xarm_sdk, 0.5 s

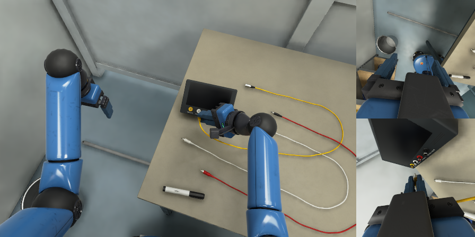R 632 -3 92, 28 71 -64, -50 -46 -73, 10. L 547 329 162, 0 0 -100, 0 -100 0, 94. Camera 256 -17 875, 41 11 -91, 23 -97 -1
right.set_servo_cartesian([631.9, -3.2, 91.6, -131.3, 13.2, -33.2])
right.set_gripper_position(88)
left.set_servo_cartesian([546.6, 328.7, 162.3, -180.0, 0.0, 0.0])
left.set_gripper_position(850)

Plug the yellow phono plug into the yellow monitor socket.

right.set_servo_cartesian([638.6, -2.9, 90.5, -137.0, 24.6, -48.3])
right.set_gripper_position(0)
